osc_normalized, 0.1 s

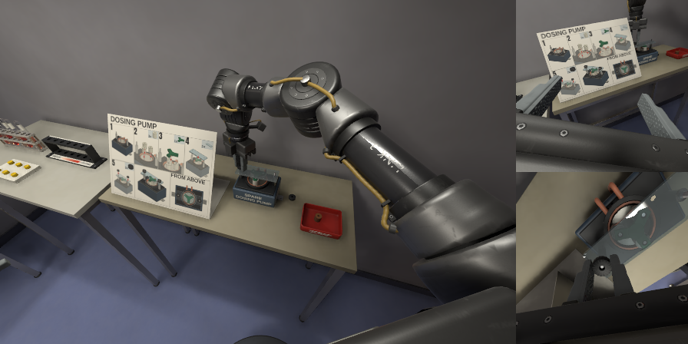R 656 -87 989, 0 0 -100, -86 -50 0, 24. L 446 468 1083, 63 -76 -15, -76 -56 -34, 110. Head -14 44. Camera 130 -19 1467, 70 -17 -70, -24 -97 0

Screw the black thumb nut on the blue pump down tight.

[0.000, 0.000, 0.000, 0.000, 0.000, -0.322, 0.77, 0.000, 0.000, 0.000, 0.000, 0.000, 0.000, -1.00, 0.000, 0.000]
